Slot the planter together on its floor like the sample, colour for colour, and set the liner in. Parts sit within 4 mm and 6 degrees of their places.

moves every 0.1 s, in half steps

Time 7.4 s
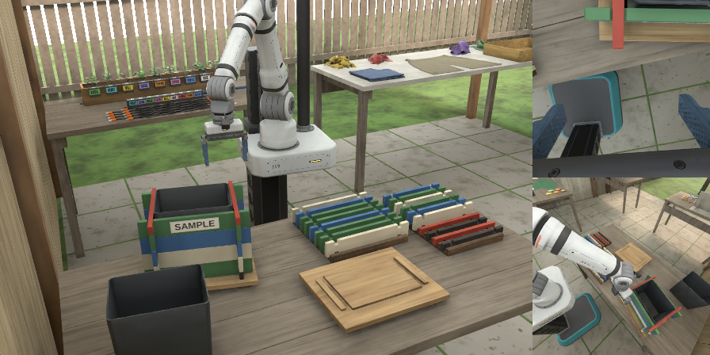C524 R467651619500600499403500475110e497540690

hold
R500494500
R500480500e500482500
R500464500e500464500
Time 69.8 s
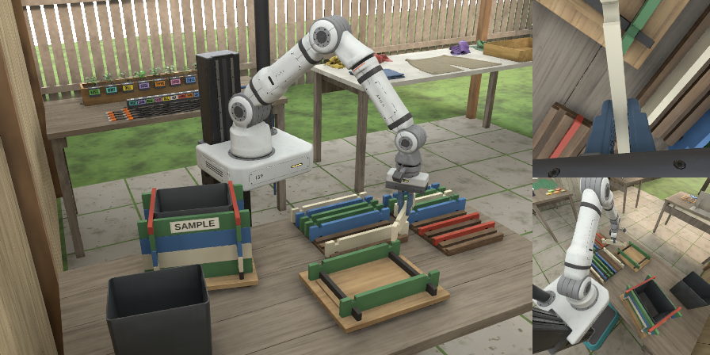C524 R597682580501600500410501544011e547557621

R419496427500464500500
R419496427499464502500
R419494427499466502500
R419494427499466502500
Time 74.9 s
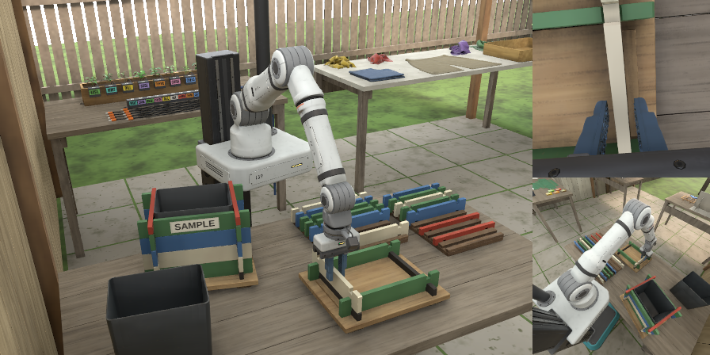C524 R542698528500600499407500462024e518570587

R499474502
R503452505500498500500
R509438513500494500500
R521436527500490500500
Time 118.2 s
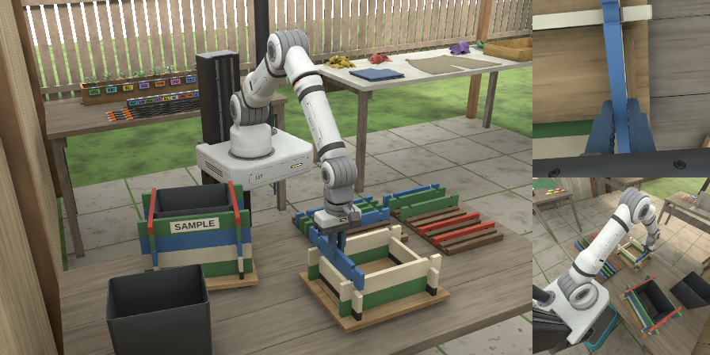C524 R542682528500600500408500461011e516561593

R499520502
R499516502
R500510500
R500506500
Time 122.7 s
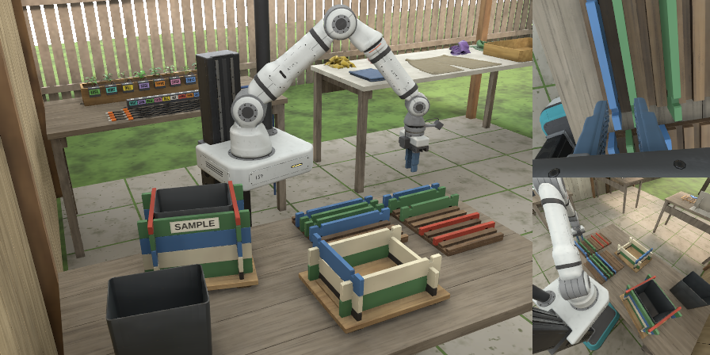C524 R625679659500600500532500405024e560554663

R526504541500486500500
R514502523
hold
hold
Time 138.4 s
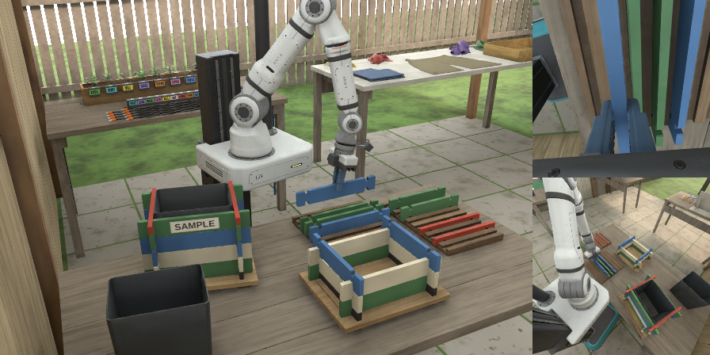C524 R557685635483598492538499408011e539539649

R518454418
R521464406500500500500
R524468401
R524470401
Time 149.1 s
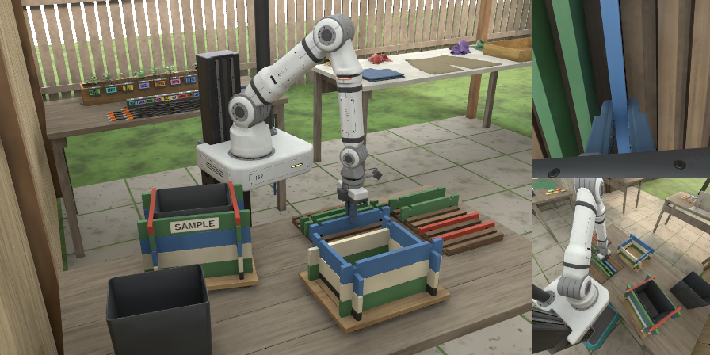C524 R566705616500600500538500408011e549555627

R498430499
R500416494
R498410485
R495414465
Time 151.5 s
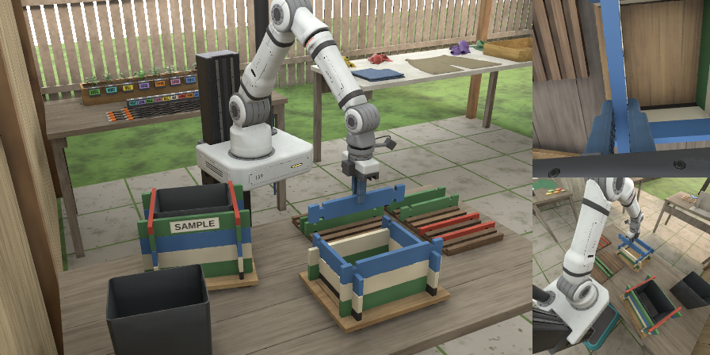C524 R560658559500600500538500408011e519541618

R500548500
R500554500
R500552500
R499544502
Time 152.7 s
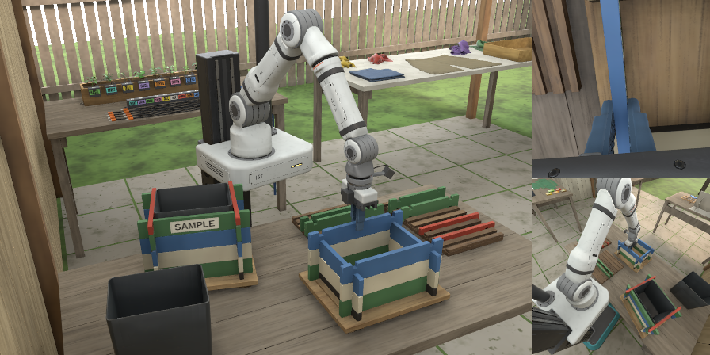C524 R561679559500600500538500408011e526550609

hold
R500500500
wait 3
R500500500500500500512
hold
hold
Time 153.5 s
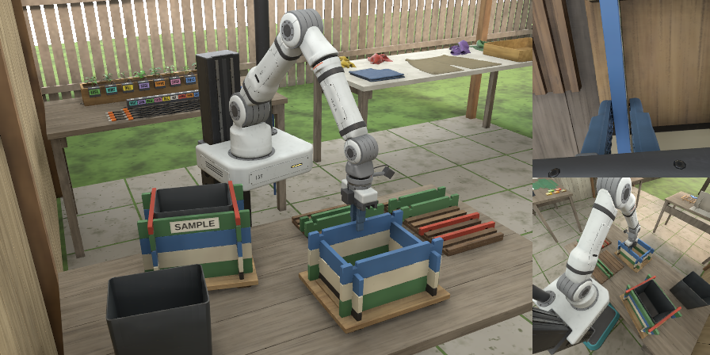C524 R561679559500600500538500408020e526550609

hold
R500494500
R500486500
R499470502
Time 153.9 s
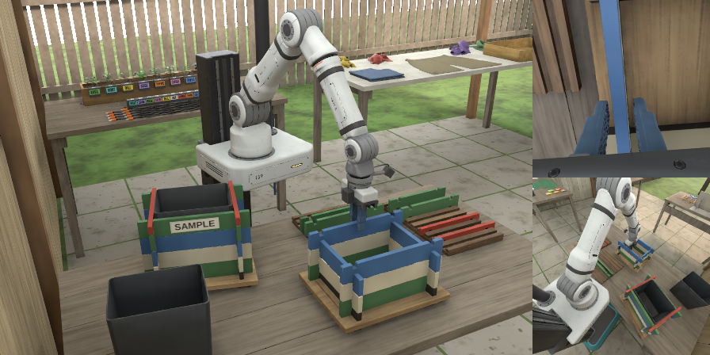C524 R561678559500600500538500408023e525549610

R503450505
R511436513
R527440529
R543456546
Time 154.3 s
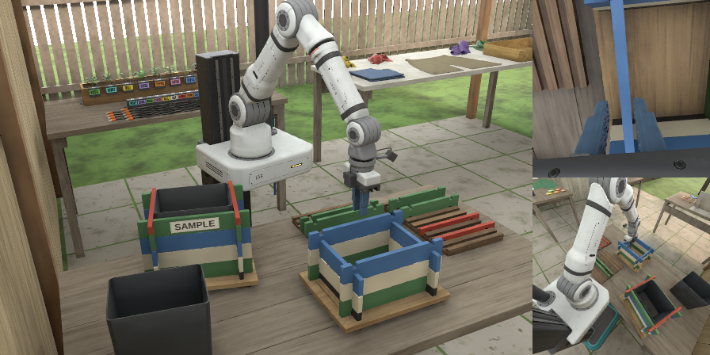C524 R563666562500600500538500408023e523543616

R559480561
R571496572
R577504579
R579506581
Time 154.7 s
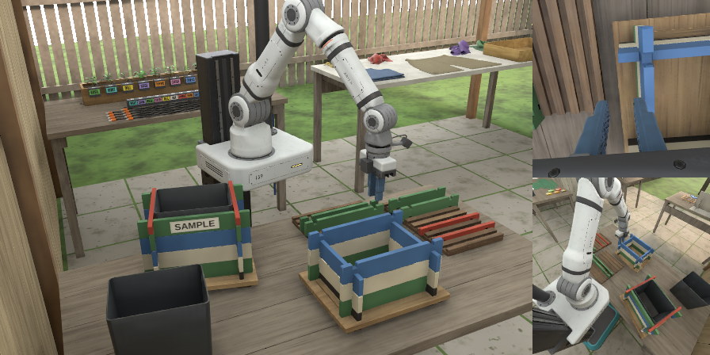C524 R578664576500600500538500408023e529542625

R577506580
R577508580
R577510580
R577514579
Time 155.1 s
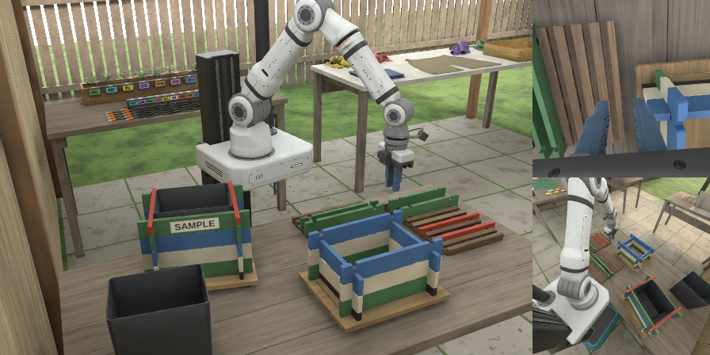C524 R594666594500600500538500408023e538543632

R575520578
R575524578
R575524578
R575524578
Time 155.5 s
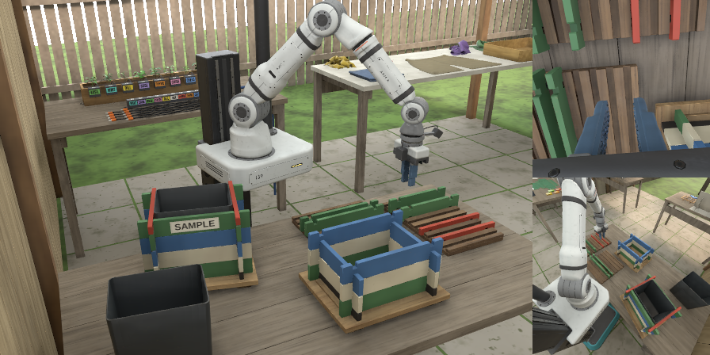C524 R610670611500600500538500408023e548548639

R575526578
R575526578
R575526578
R572524575
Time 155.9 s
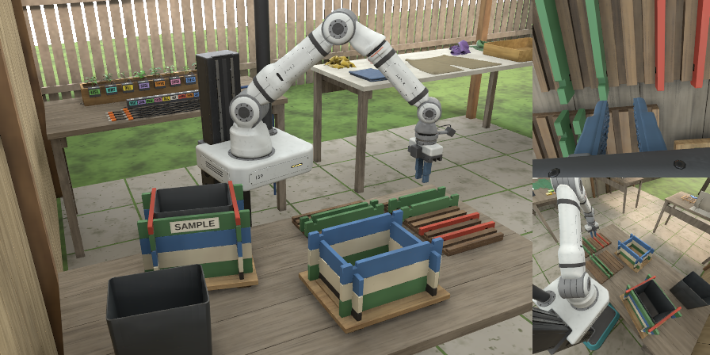C524 R626676628500600500538500408023e559556647

R566522567
R553516555501502498500
R535512537
R521506521
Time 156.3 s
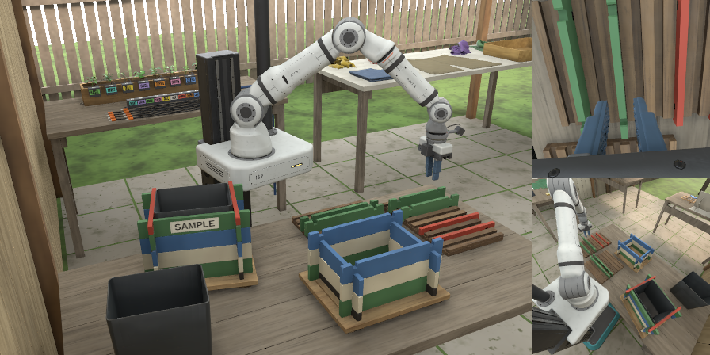C524 R637680640500600500538500407023e566563653

R510502509
hold
hold
hold
hold
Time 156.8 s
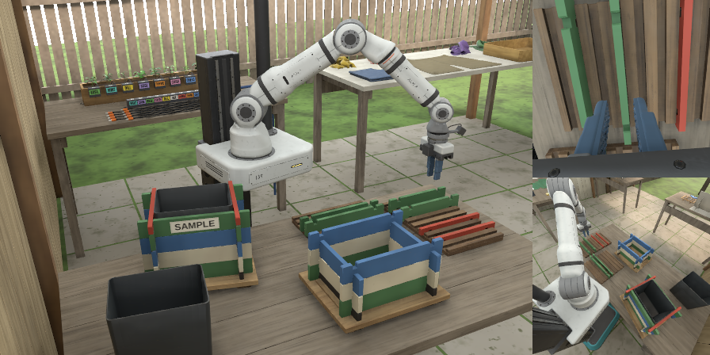C524 R639680641501600500538500407023e566564653

R500508500
R500518500
R500536500
R500550500
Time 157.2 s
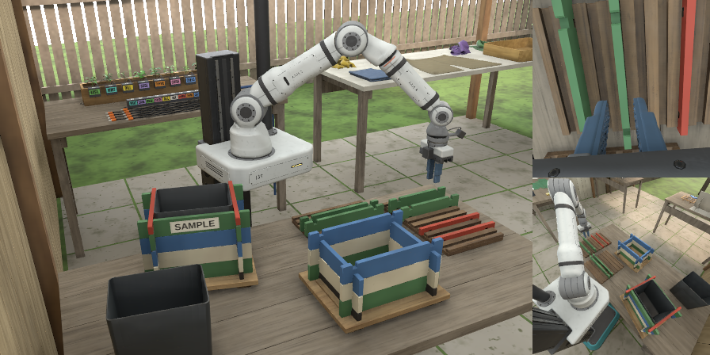C524 R639684641501600500538500407023e568566653

R498564499
R500568500
R500568500
R500562500
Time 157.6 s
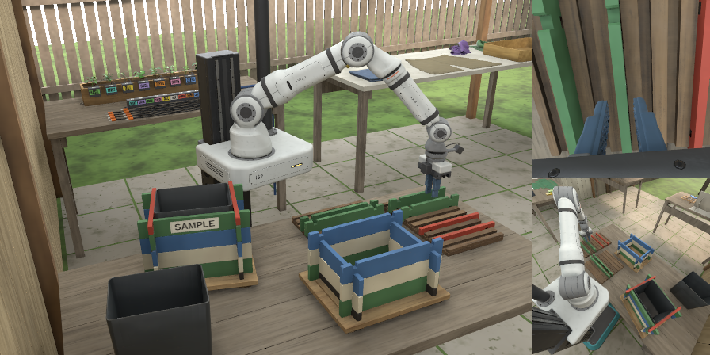C524 R639698641500600500538500407023e573575652

R500550500
R500538500
R500524500
R500512500
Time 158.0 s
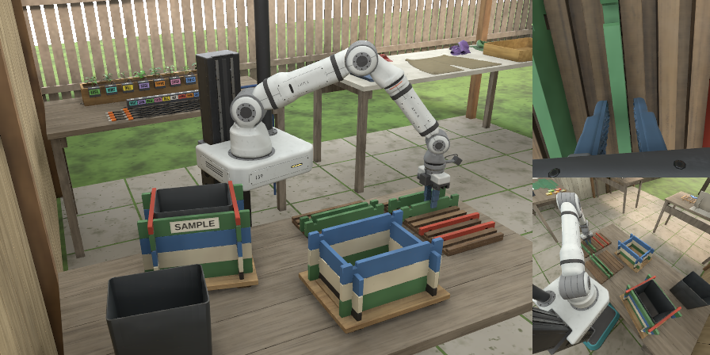C524 R639707641501600500538500407023e576580652

hold
hold
R500500500500500500477
hold
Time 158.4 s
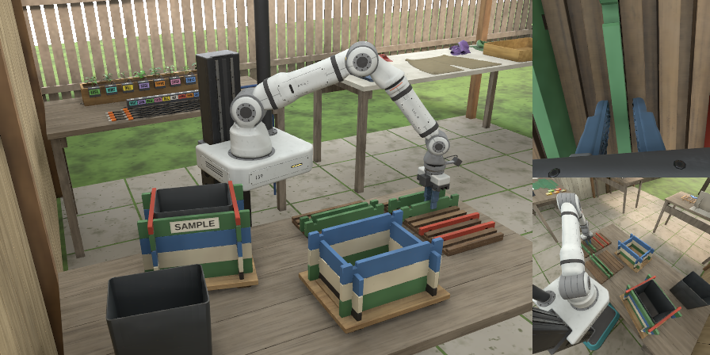C524 R639708641501600500538500407017e576581652

hold
hold
hold
hold
R500486500
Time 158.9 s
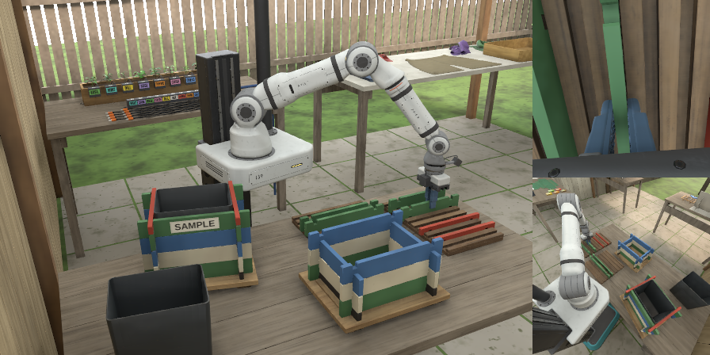C524 R639708641501600500538500407011e576581652

R500472500
R498448499
R496428499
R492412491500502500500
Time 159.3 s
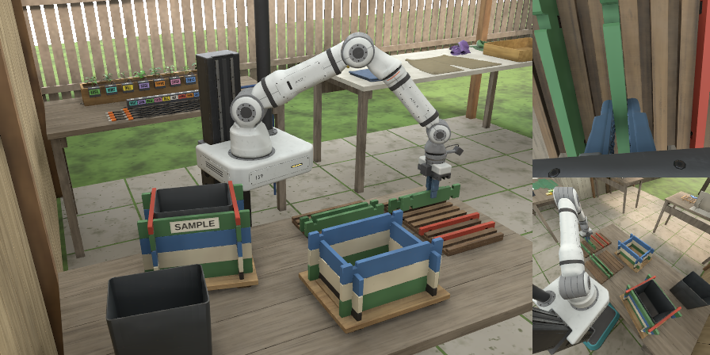C524 R638695641501600500538500407011e572574652

R484410483500506500500
R470422466500514500500
R456436450499520502500
R442450433499526502500
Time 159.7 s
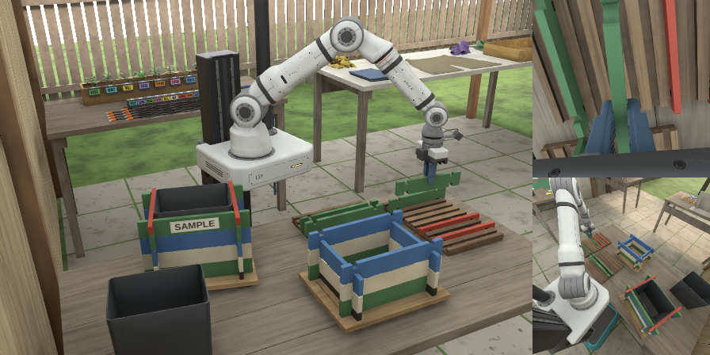C524 R631680632501600500527500404011e564561649

R436458425500530500500
R431462422500532500500
R431462422500532500500
R433462422499532502500
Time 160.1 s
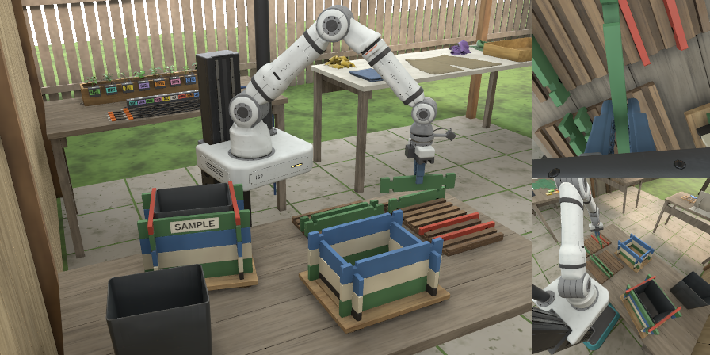C524 R617672615501600500503500400011e553552642

R433462422499532502500
R433462422499530502500
R431462422500530500500
R431462422498532499500
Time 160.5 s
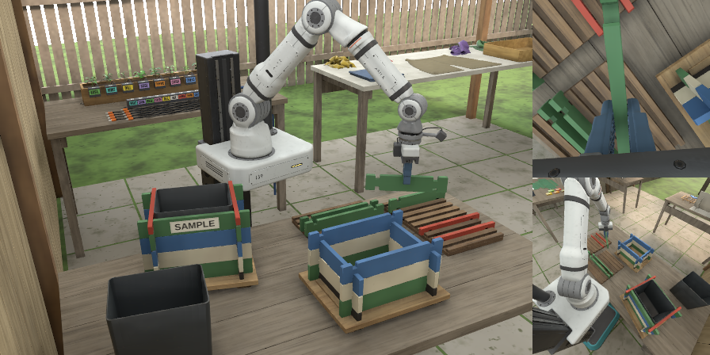C524 R602664598501600500480500402011e542545635

R431466422500532500500
R431472422499532502500
R430478419499532502500
R430484419499532502500
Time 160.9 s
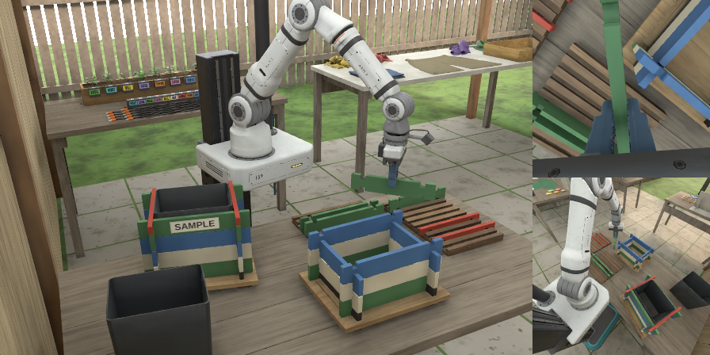C524 R588658581501600500458500409011e533542629

R428488419500532500500
R428492419498534499500
R428494417498534499500
R428494417499534502500
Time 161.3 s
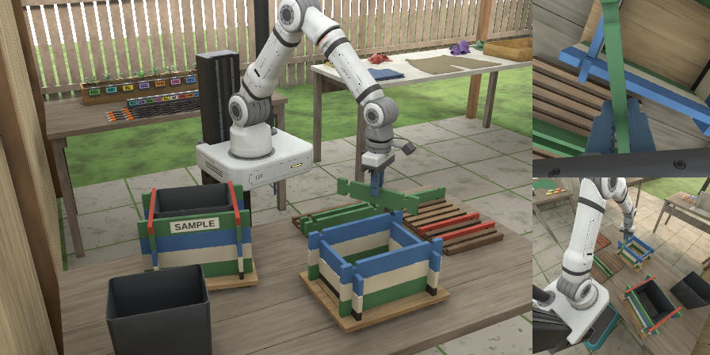C524 R572657563501600500436500423011e525541622

R428494417499532502500
R428494419500532500500
R428492419500534500500
R428492419500534500500
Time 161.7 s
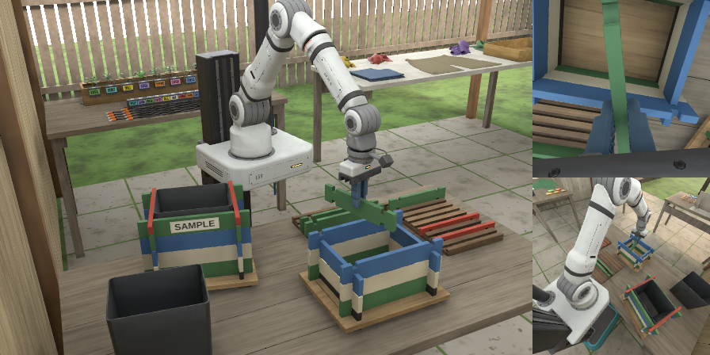C524 R557655545501600500419501441011e519544613

R430494417498532501500
R436494425498530501500
R445496438500526500500
R460496457500518500500
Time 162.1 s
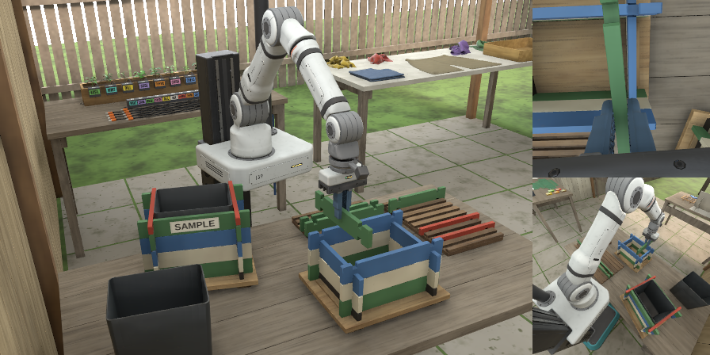C524 R545654532501600500410500457011e513548605

R475498472500510500500
R489496488
R497498497500502500500
hold
hold
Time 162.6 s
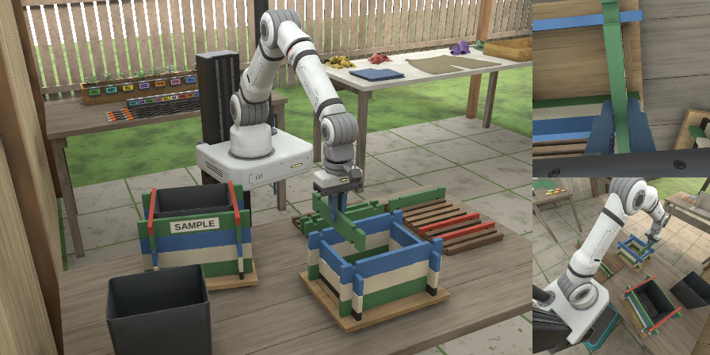C524 R542654528501600500408500462011e511549603

hold
R502506501
R502516501
R502530501
R499540502
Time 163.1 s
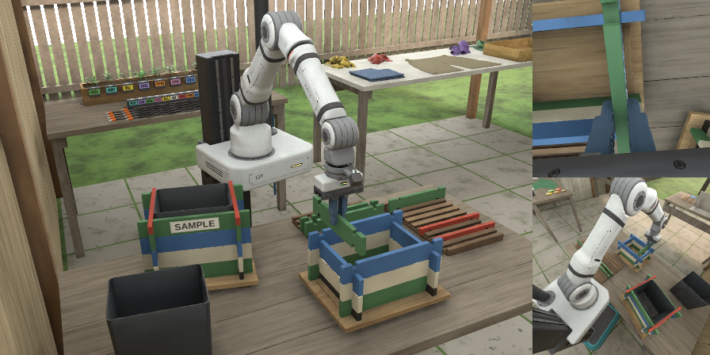C524 R542657528501600500408500462011e512550602

R499544502
R500542500
R500536500
R500528500
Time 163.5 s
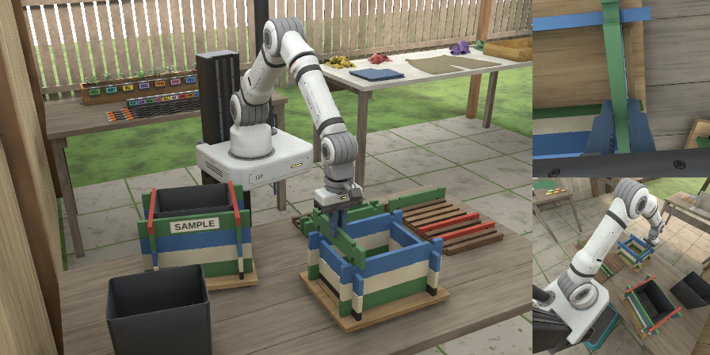C524 R542666528501600500408500462011e513554598

R499524502
R499522502
R500518500
R500516500
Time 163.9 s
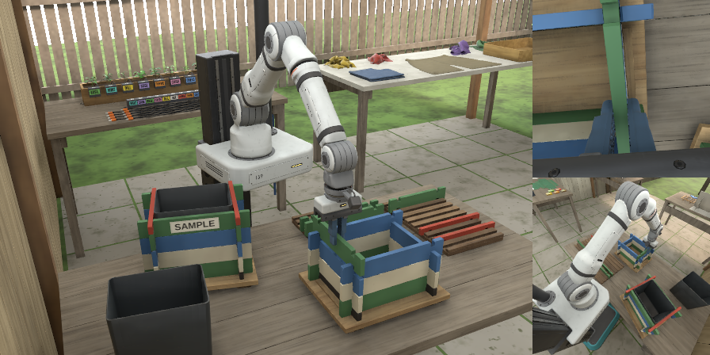C524 R542671528501600500408500462011e514556597

R500512500
R500508500
hold
hold
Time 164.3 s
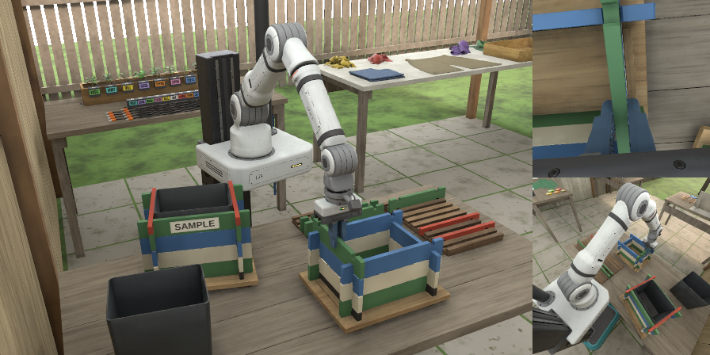C524 R542673528501600500408500462011e514557596

R500500500
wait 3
R500500500500500500513
hold
hold
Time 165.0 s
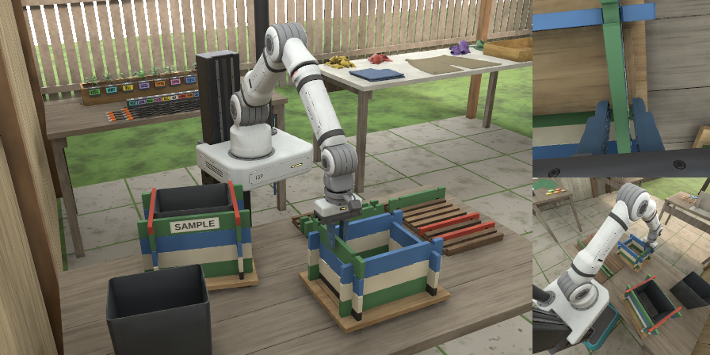C524 R542673528500600500408500462024e514557596

hold
R500494500
R500486500
R499470502
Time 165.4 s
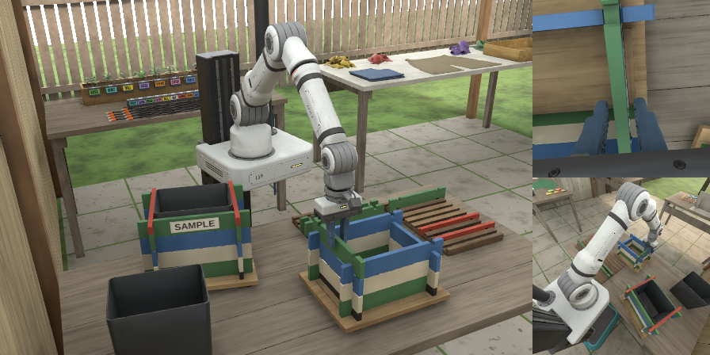C524 R542672528501600500408500462024e514556596

R503448505
R509436513498496499500
R520440531498488499500
R534454549500482500500
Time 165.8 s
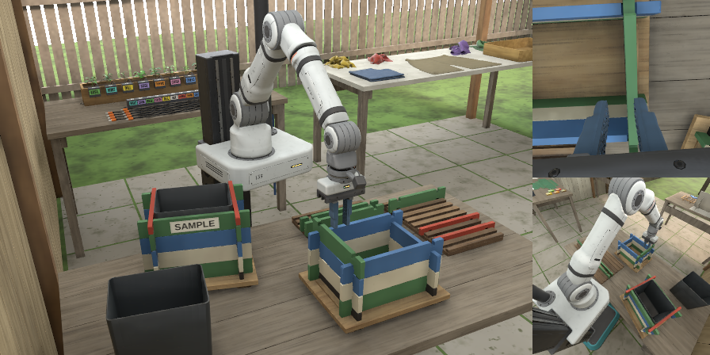C524 R544660531501600499409500458024e513550603

R549476568502476501500
R560492582502472501500
R562502589500470500500
R563502591500468500500
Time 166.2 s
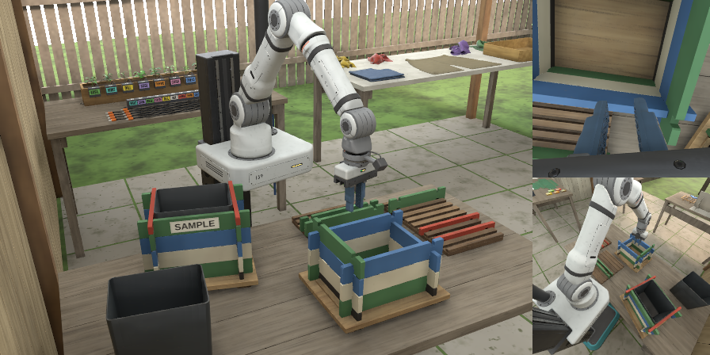C524 R557657550501600499421500439024e518544613

R563502591500468500500
R564504589500468500500
R564504589500468500500
R562502589502468501500
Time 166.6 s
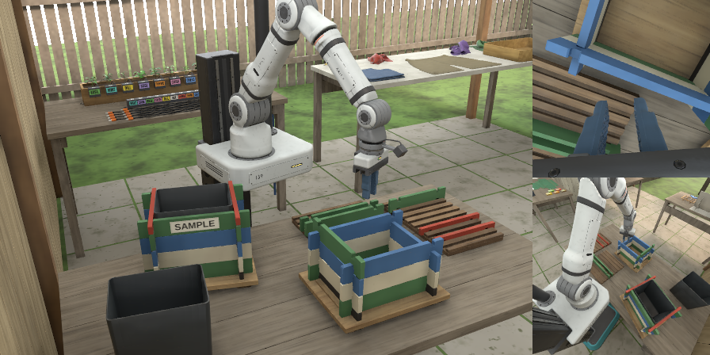C524 R571658569500600499438499422024e523540622

R564502589502468501500
R564504589501470498500
R564504589501470498500
R562506589502468501500
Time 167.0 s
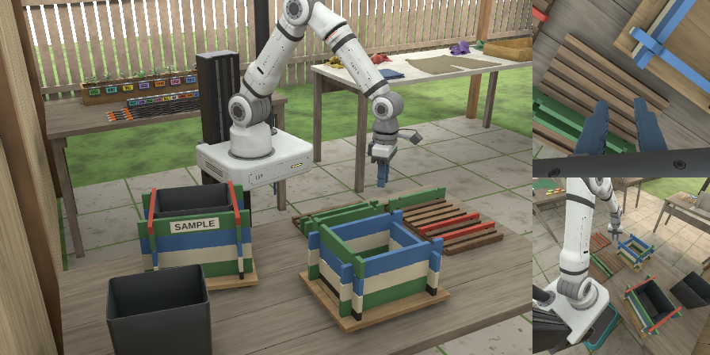C524 R585659588501600499457499410024e529538631

R562512589502468501500
R562518587500470500500
R562524587501470498500
R562526587501470498500
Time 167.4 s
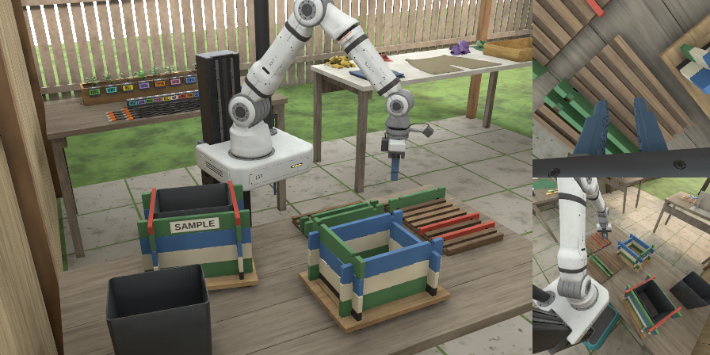C524 R598663607500600499479499402024e537540639

R560528586502470501500
R560530586502470501500
R560530586501470498500
R560530586501470498500
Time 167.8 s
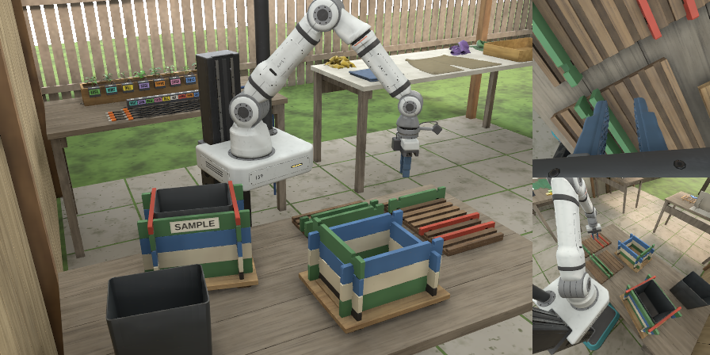C524 R611670626501600499501499400024e546545646

R560528586500468500500
R560530586500470500500
R561530584501470498500
R560528582502470499500
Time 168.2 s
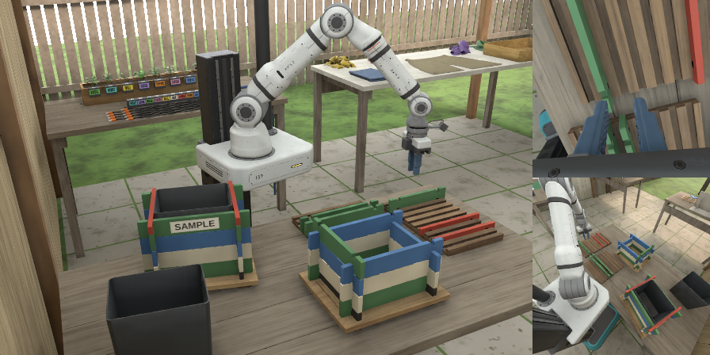C524 R624676644501600499524499403024e556552655

R554524574502474501500
R543520560500480500500
R528514541501486498500
R516508523501490498500
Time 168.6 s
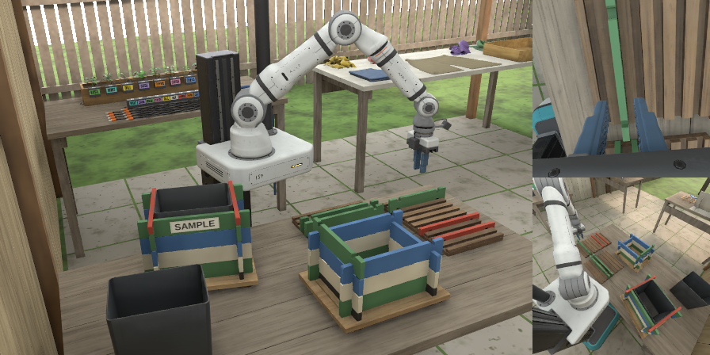C524 R632680656500600500537500407024e563558661

R507502510
hold
hold
hold
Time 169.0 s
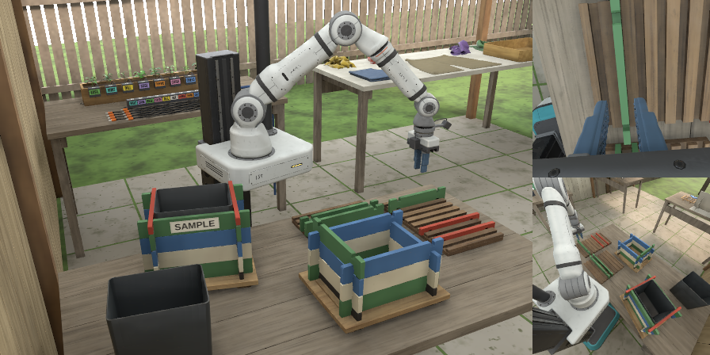C524 R632680657501600500538500408024e563559662

hold
hold
R499500498
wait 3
R500508500
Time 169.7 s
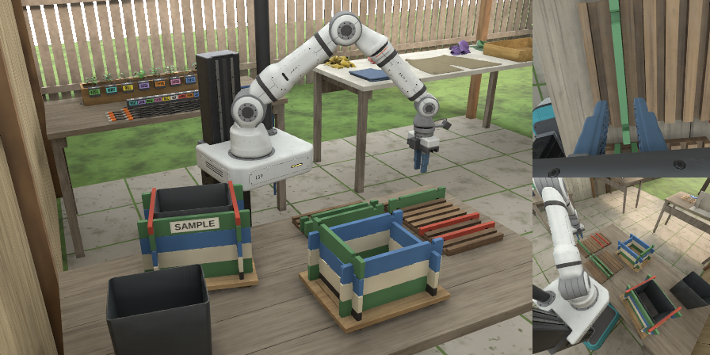C524 R632680656501600500538500408024e563559662

R500520500
R500536500
R502550501
R500562500
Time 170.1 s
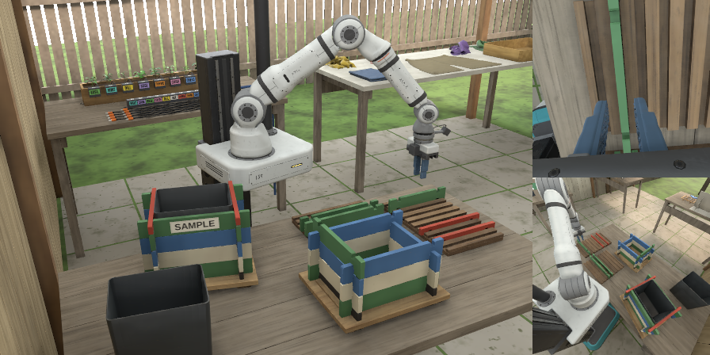C524 R632687656501600500538500408024e566563661

R500568500
R500568500
R500562500
R500550500
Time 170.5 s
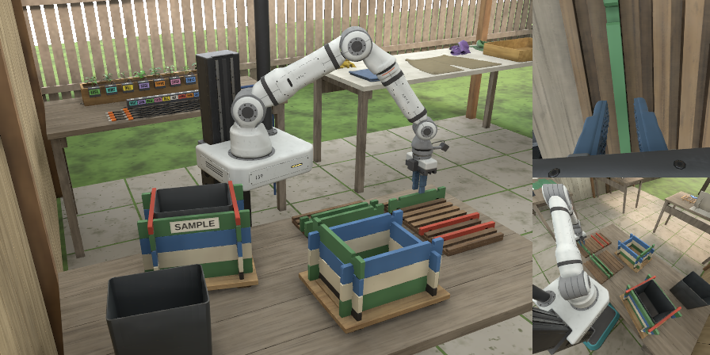C524 R632702656500600500538500408024e572572661

R500538500
R500524500
R500512500
R500504500
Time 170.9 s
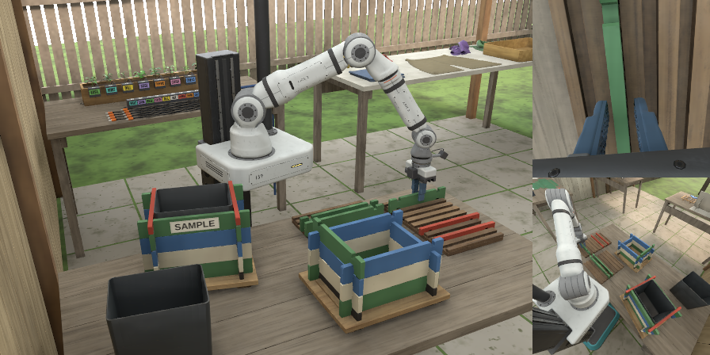C524 R632708656501600500538500408024e574576661

hold
R498500501500500500476
hold
R500498500
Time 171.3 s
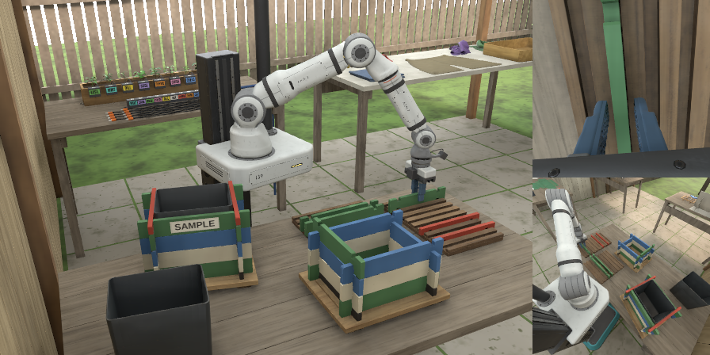C524 R632708657501600500538500408022e574576661

hold
hold
hold
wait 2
R500488500
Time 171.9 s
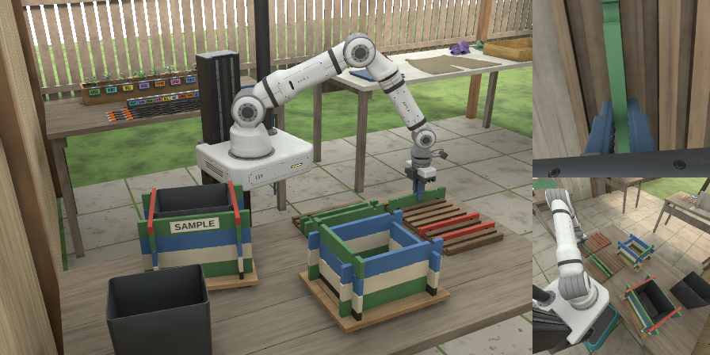C524 R632708656501600500538500408011e574576661

R500472500
R500446500
R498426499
R496412491500504500500
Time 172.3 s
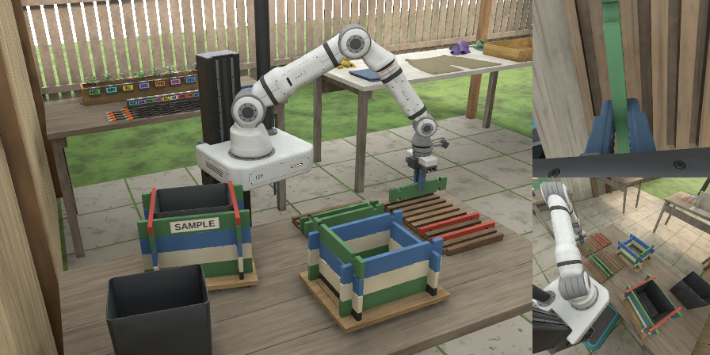C524 R632695656501600500538499407011e570569661

R492412479500510500500
R485424458500518500500
R480438440500526500500
R472450423501532502500
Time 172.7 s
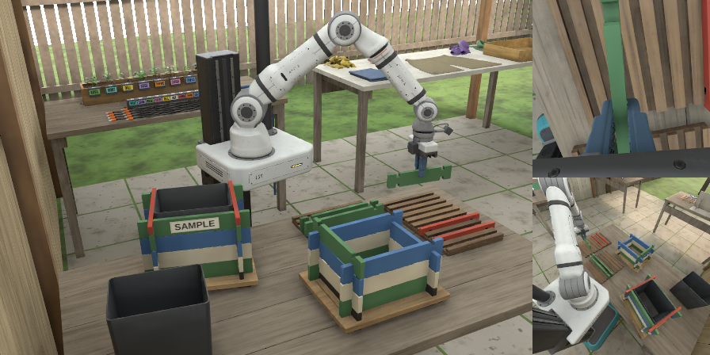C524 R629680646501600500523500403011e562558657

R469458414499536502500
R468462410500538500500
R467464411500538500500
R467462411500538500500
